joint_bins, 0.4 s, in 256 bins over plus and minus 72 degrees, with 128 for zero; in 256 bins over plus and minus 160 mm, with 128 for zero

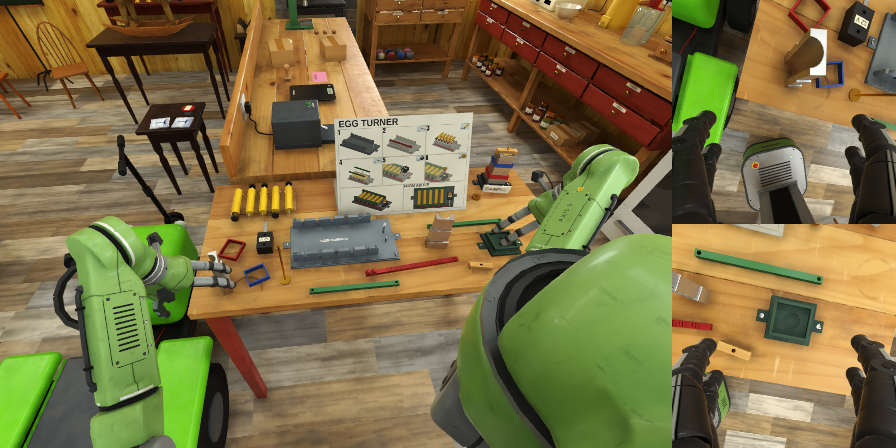R joints 71 44 -1 78 140 139 163, 330 -735 134, 27 -11 -96, -20 -98 6, 126, tips 18 -74 147, 18 74 147, -18 74 147, -18 -74 147. L joints -12 3 53 67 139 139 -133, 564 37 135, 19 -25 -95, -16 -96 22, 126, tips 18 74 147, 18 -74 147, -18 -74 147, -18 74 147. Torso joints 737. Base. Camera 104 -43 733, 59 -34 -73, -50 -86 0

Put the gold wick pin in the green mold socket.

124 122 131 135 121 127 123 246 128 134 128 128 123 128 128 123 128 128 133 128 128 128 128 128 128 128 128 255 128 128 128 128 128 128 128 128 128 128 128 128 128 128 128 128
